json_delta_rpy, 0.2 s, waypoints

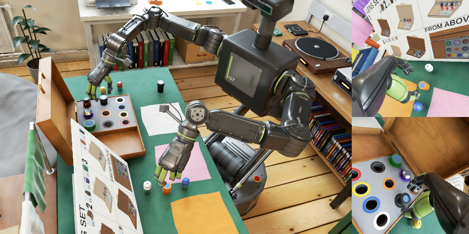R 576 -340 853, -3 2 -100, 100 3 -3, 51, tips 15 14 125, 24 80 126, 6 80 126, -10 40 66, -21 39 60. L 627 154 889, 0 -1 -100, -96 -28 0, 50, tips 15 -14 124, 24 -79 126, 6 -79 125, -10 -40 66, -21 -39 59. Base. Camera 991 526 1635, -51 -51 -69, -76 65 8

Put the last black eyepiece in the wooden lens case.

{"right": {"position": {"x": -3.8, "y": 0.4, "z": 30.5}, "rotation": {"roll": -0.4, "pitch": -0.1, "yaw": 0.5}, "grip": 0.54, "thumb": {"thumb_x": 0.1, "thumb_y": -0.6, "thumb_z": 0.0}, "index": {"index_x": 0.0, "index_y": 0.4, "index_z": 0.0}, "middle": {"middle_x": 0.0, "middle_y": 0.3, "middle_z": 0.0}, "ring": {"ring_x": 0.0, "ring_y": -0.3, "ring_z": -0.1}, "little": {"little_x": 0.1, "little_y": 0.0, "little_z": 0.3}}, "left": {"position": {"x": -0.2, "y": 0.0, "z": 0.2}, "grip": 0.51, "thumb": {"thumb_x": 0.2, "thumb_y": 0.0, "thumb_z": -0.4}, "index": {"index_x": 0.0, "index_y": 0.7, "index_z": 0.0}, "middle": {"middle_x": 0.1, "middle_y": 0.8, "middle_z": -0.5}, "ring": {"ring_x": -0.1, "ring_y": -0.1, "ring_z": -0.5}, "little": {"little_x": 0.6, "little_y": -0.1, "little_z": 0.7}}}
